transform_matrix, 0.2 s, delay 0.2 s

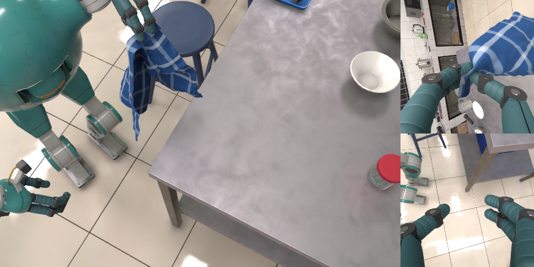R 446 -170 871, 7 52 -85, 98 14 17, 50, tips 0 -34 145, 12 33 146, -12 33 147. L 437 163 1147, 84 -8 -54, -54 3 -84, 0, tips 0 11 144, 12 0 147, -12 -12 144. Camera 852 -93 1723, -29 29 -91, 70 72 0
right matrix: -0.208 0.975 0.075 0.446 0.845 0.141 0.516 -0.170 0.493 0.171 -0.853 0.871; gripper: 0.050; thumb: 0.000 -0.034 0.145; index: 0.012 0.033 0.146; middle: -0.012 0.033 0.147
left matrix: -0.084 -0.540 0.838 0.437 -0.996 0.032 -0.079 0.163 0.016 -0.841 -0.540 1.147; gripper: 0.000; thumb: 0.000 0.011 0.144; index: 0.012 0.000 0.147; middle: -0.012 -0.012 0.144

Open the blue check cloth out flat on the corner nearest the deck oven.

right matrix: -0.208 0.975 0.074 0.446 0.845 0.141 0.516 -0.169 0.492 0.170 -0.854 0.871; gripper: 0.049; index: 0.012 0.032 0.146
left matrix: -0.306 -0.400 0.864 0.513 -0.952 0.117 -0.283 0.176 0.012 -0.909 -0.417 1.166; thumb: 0.000 0.004 0.141; index: 0.012 0.010 0.142; middle: -0.012 -0.013 0.144
